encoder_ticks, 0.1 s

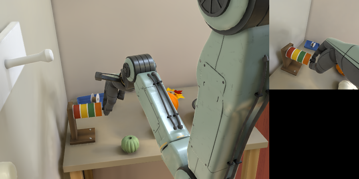R joints 10 5 118 4 -74 23, 630 -46 111, 27 25 -93, 89 -44 14, 9, tips 20 36 148, 22 75 149, 8 54 76, -14 51 67. Torso joints 531. Camera -188 354 613, 76 -48 -44, -55 -83 -5
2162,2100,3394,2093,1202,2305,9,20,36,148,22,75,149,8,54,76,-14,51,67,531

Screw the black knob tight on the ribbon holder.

2171,2143,3374,2112,1112,2308,0,24,72,133,27,43,135,8,53,77,-14,51,68,531
